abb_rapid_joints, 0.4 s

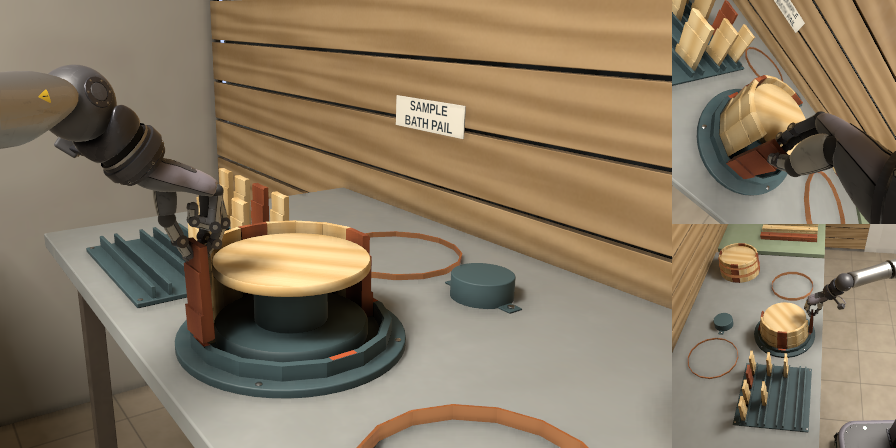R joints 102 112 73 131 -120 -51 34, 391 -355 134, 9 0 -100, 99 -10 9, 4, tips 12 30 104, 20 47 105, 5 47 105, -8 36 47. Torso joints 773. Base. Camera 50 -1004 380, 61 73 -29, 77 -64 0
MoveAbsJ [101.8,112.0,72.8,131.3,-119.5,-51.0,34.2], vmax, fine, tool0;
g_MoveTo 4.2;
Set_thumb [12.3,30.2,104.4];
Set_index [20.2,47.0,105.5];
Set_middle [4.8,47.1,105.4];
Set_ring [-8.3,35.9,47.1];
Set_torso [773.2];
Set_base [0.0,0.0,0.0];

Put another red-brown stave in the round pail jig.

MoveAbsJ [102.1,108.8,71.6,128.7,-120.7,-49.9,36.1], vmax, fine, tool0;
g_MoveTo 0.0;
Set_thumb [13.4,41.7,100.5];
Set_index [18.4,41.9,103.2];
Set_middle [5.0,41.7,103.2];
Set_ring [-8.2,36.0,47.0];
